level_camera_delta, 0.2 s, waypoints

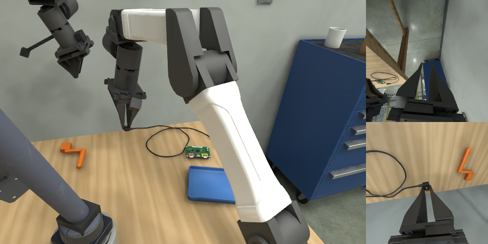R -126 353 548, -17 98 2, -88 -15 -45, 13. L -325 303 760, 36 91 20, -5 -20 98, 23. Camera 421, 3 52 85, 100 -6 0

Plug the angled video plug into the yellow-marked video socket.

R519486495490549500490 L556495469515526494500
